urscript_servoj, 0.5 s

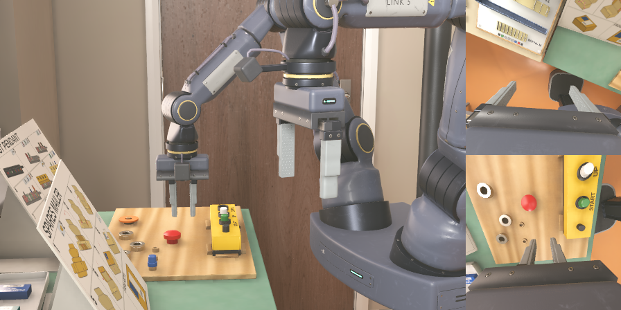R joints -26 29 -31 105 -8 49 112, 444 -218 112, 0 0 -100, -95 31 0, 28. L joints 6 14 -2 74 -19 90 -9, 450 369 317, 0 0 -100, 0 -100 0, 110. Torso joints 486. Base. Camera 840 1131 523, -35 -92 -20, -93 36 0
servoj([-0.4569, 0.5053, -0.5324, 1.8351, -0.1337, 0.8613, 1.9517]) # right
rq_move(189) # right
servoj([0.1055, 0.2373, -0.0393, 1.2867, -0.3371, 1.5655, -0.1504]) # left
rq_move(0) # left
set_torso([0.486])
set_base([0.000, 0.000, 0.0000])

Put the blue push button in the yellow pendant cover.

servoj([-0.4346, 0.7849, -0.4570, 1.5240, -0.0366, 0.9169, 1.9993]) # right
servoj([0.1057, 0.2359, -0.0393, 1.2878, -0.3363, 1.5662, -0.1509]) # left
set_base([0.000, 0.000, 0.0003])
